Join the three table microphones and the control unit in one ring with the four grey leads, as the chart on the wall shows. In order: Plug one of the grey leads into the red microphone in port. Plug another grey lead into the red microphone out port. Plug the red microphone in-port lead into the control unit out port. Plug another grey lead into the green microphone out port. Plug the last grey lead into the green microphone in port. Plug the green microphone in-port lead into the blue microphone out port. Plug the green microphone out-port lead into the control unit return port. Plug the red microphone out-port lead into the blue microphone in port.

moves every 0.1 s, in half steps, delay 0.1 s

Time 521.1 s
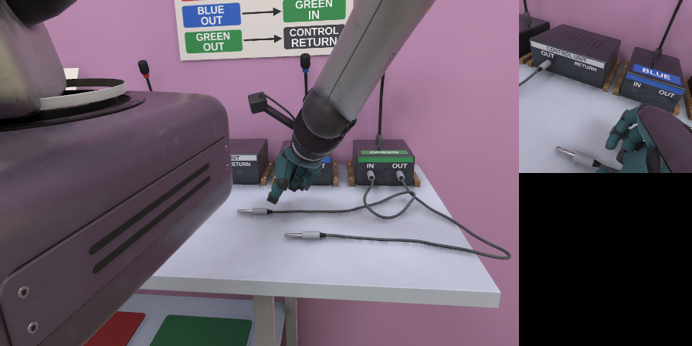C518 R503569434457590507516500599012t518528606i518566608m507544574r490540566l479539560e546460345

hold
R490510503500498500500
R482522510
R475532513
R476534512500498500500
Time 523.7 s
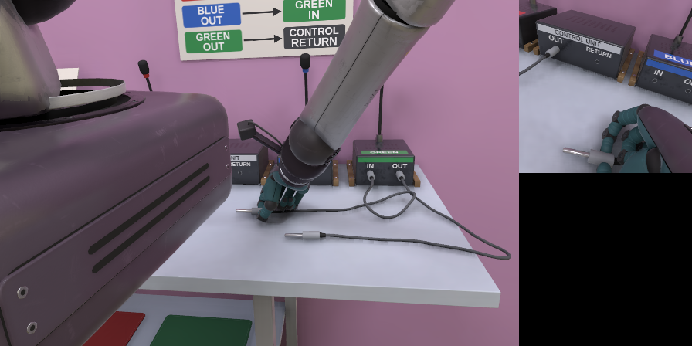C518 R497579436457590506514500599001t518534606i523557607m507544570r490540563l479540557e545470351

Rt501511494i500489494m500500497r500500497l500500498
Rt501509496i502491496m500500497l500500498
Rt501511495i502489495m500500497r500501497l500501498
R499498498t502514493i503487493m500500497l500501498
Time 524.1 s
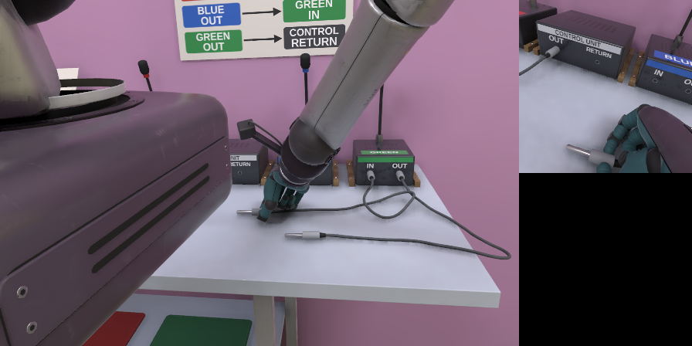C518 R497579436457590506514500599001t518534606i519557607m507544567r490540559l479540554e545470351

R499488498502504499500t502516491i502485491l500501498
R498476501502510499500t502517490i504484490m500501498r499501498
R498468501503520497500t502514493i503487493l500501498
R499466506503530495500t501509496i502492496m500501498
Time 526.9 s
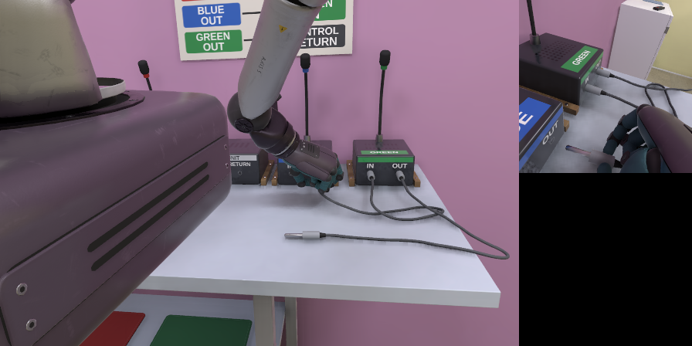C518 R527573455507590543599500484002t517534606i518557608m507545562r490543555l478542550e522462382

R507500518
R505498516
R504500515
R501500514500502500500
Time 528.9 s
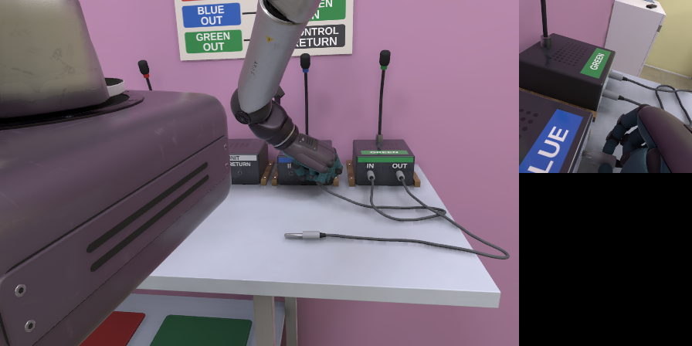C518 R529573465510592539597500476002t516534606i521557608m507545563r490543556l478542550e517468387

R502496527t505517491i501483489
R503496526t506517490i503483488
R502498522
hold
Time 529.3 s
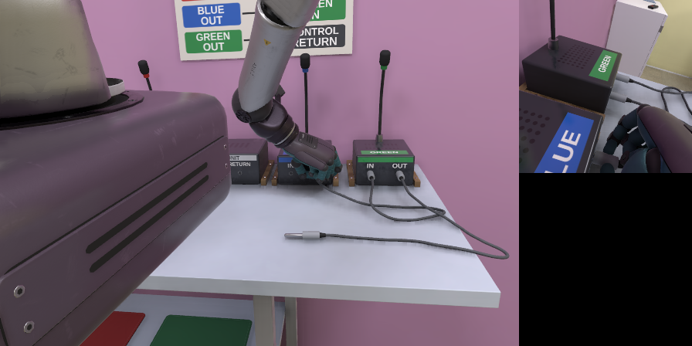C518 R529573468510592539597500476001t514535605i518557608m507545563r490543556l478542550e516470389

hold
hold
R500496500
R499496493t505513493i503487492
Rt502505498i501495498
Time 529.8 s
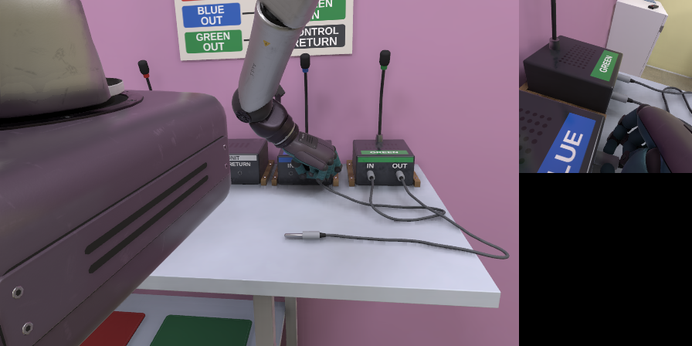C518 R529573468510592539597500476001t514535605i518557608m507545563r490543556l478542550e516470389

R499498493t500499500i500501500
R499498496t499497500i500503500
Rt499495500i499504499
Rt501493501i499506499m500499505r500498503l500498504
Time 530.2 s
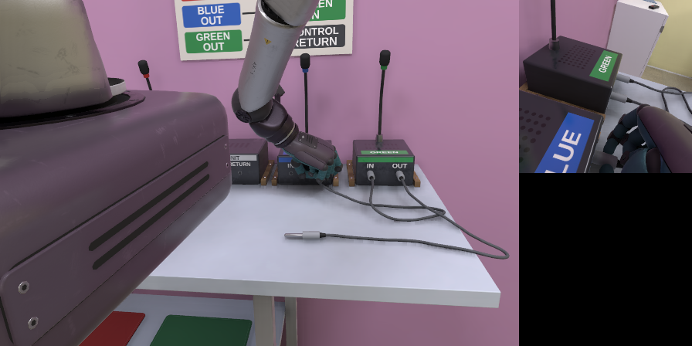C518 R529573468510592539597500477004t514534606i518559608m507545563r490543556l478542550e516469388

Rt503496501m500499506r500497504l500499503
Rt503499500m500500506r500499505l501498506
Rm499500506r500499503l500499502
Rt501501500m499499505l501498503
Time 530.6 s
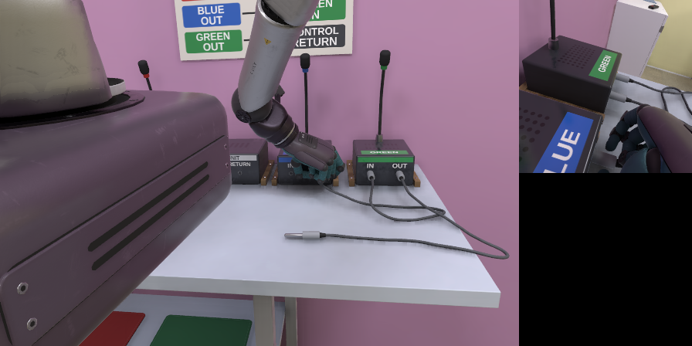C518 R529573468510592539597500476012t516528606i518565607m507544568r490541560l478540554e516469388

Rt501501500i500499500m500499504r500500502l501499503
Rm500500502r500500502
Rr500500502
Rm500500501r500500502l500500501
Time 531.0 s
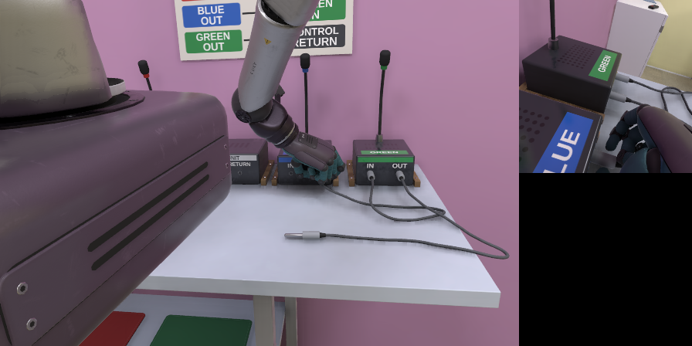C518 R529573468510592539597500476010t517529606i518565607m506543574r490541563l479539558e516469388

R499496496t500498500i500502500r500500502l500500501
R497484484499496498500r500500502
R493472469499492498500
R490462446497480497500
R486462429496468495500e533434455
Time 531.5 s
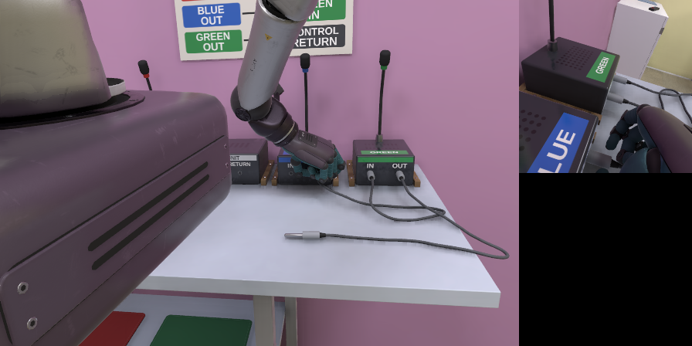C518 R528571466510592539598499478012t517528606i518566607m506543574r490540566l479539559e517466387

R484468415492454494500e538428443
R485478409492444494500
R487486408493436495500
R488492409496434495500
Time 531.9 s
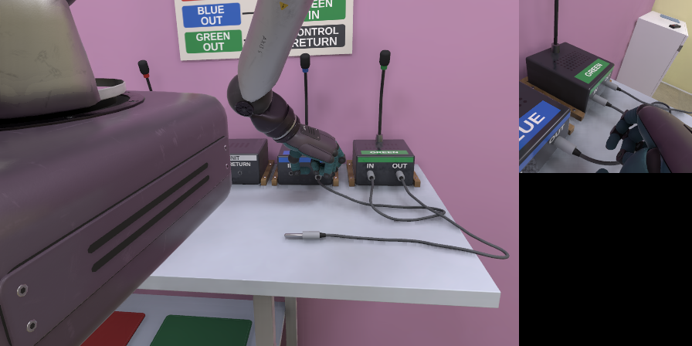C518 R526566453504593537600495502012t517527606i518566607m506543574r490540566l479539559e523454378

R490496415499432498500
R491500420499432498500e553474413
R495502421498432501500e558486401
R496502426500432503500
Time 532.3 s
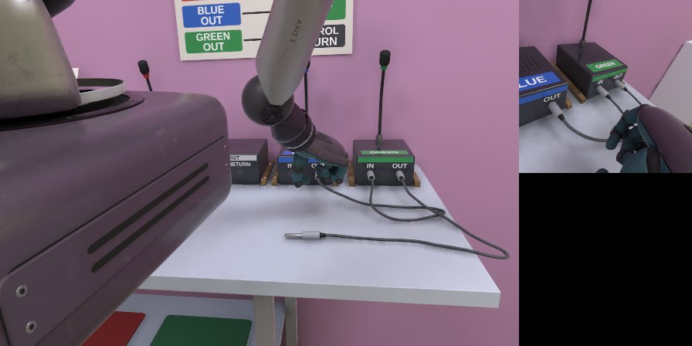C518 R524565438491594534591493541012t517527606i518566607m506543574r490540566l479539559e530446365

R500502428501432504500
R501502432502432506500
R504502435501432507500
R505502437501434507500
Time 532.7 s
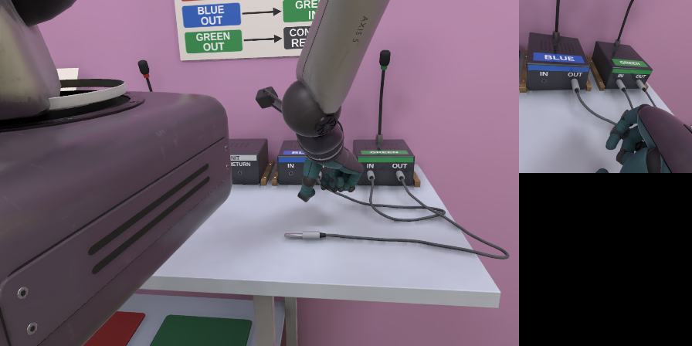C518 R522565425477593527567495574012t517527606i518566607m506543574r490540566l479539559e540446346

R510504440500436510500
R513504446500438510500
R513506456500446510500
R511506463499456508500
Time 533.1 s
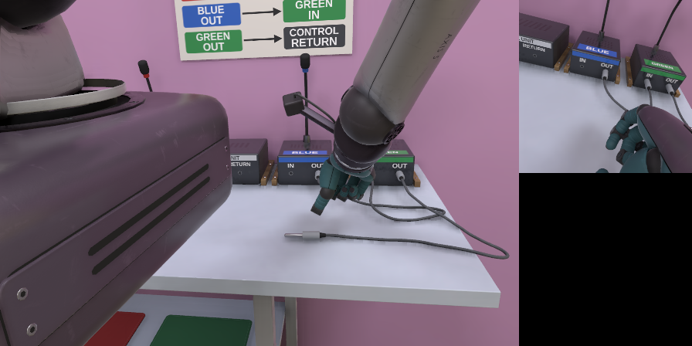C518 R523566414464592515534498594012t517527606i518566607m506543574r490540566l479539559e548455322

R507510474498466507500
R502512480499474506500
R498510488
R498506494500494503500
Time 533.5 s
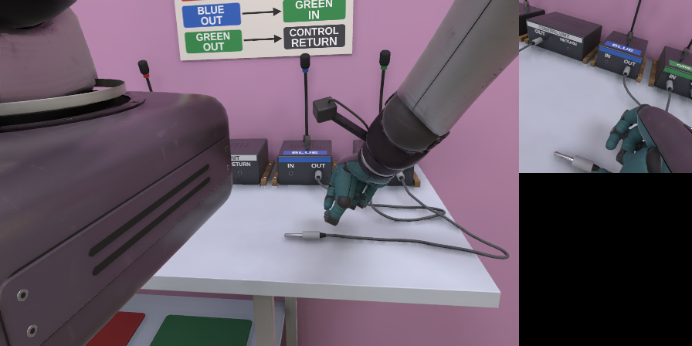C518 R524568408457590505511500599012t517527606i518566607m506543574r490540566l479539559e551467310

hold
hold
hold
R491510505
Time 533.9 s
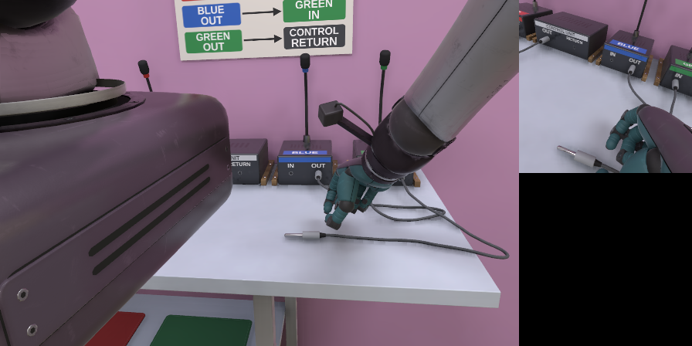C518 R524569408456590504508500600012t517527606i518566607m506543574r490540566l479539559e551470309

R482522510
R475530513500498500500
R476532512
R481530508
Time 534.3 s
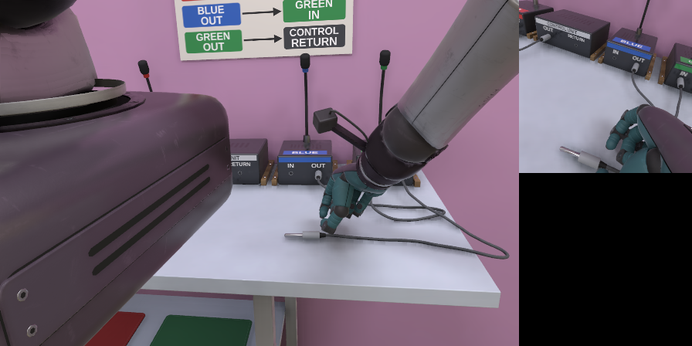C518 R522572409456590503508500600012t517527606i518566607m506543574r490540566l479539559e551472311

R485530504
R490526500
R493520501
R494514499
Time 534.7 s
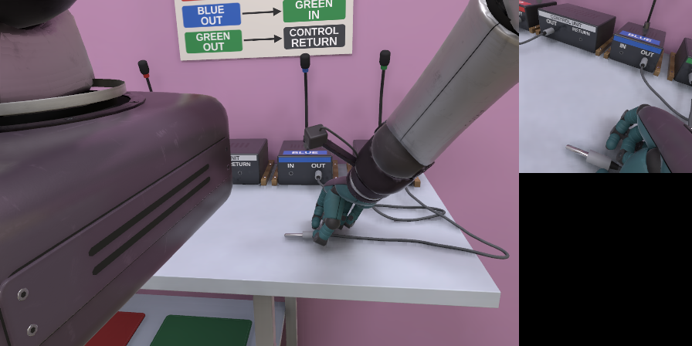C518 R519577410456590503507500600012t517527606i518566607m506543574r490540566l479539559e552476314

R494508499
hold
hold
Rt500505501i500495501
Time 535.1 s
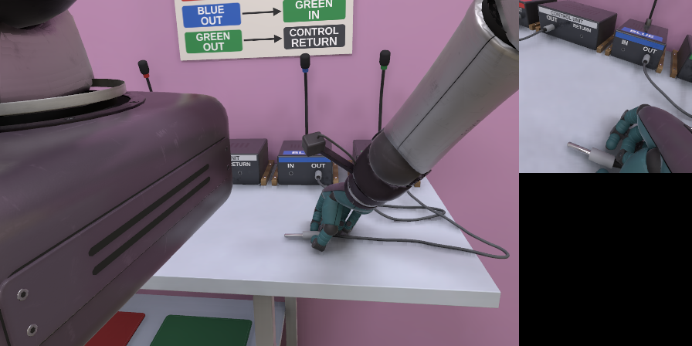C518 R519579410456590503507500600012t517528606i518566607m506543574r490540566l479539559e552477314

hold
Ri500495500
Rt500502500i501495500
Ri501495500
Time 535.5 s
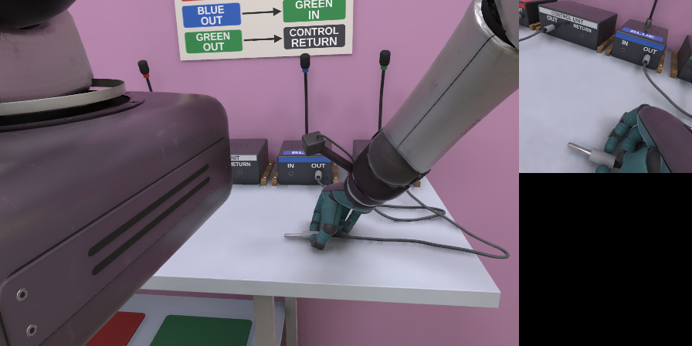C518 R518579410456590503507500600006t518532607i518562608m506543574r490540566l479539559e552477314

Rt500498500i501495500
Rt500500499i500498499
Rt500508496i501492495m500500497r500500498l500501498
Rt501516492i502487491r500500497l501500497
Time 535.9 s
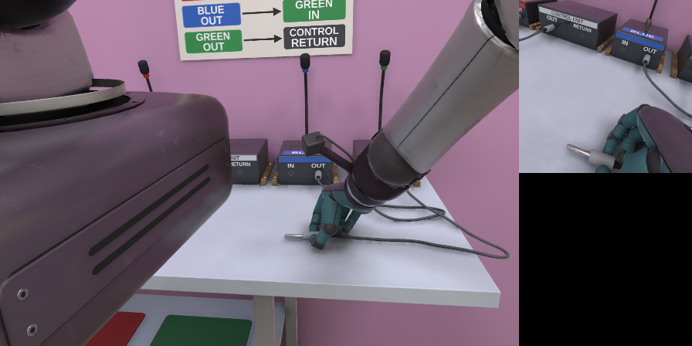C518 R518579410456590503507500600004t518531606i519558608m506543574r490540566l479539559e552477315

Rt501513494i502490494m500500497
Rt501509497i501492497m500500497r500500497l501501497
Rm500500497r500500497l500500497
Rt501507497i500493497m500500497
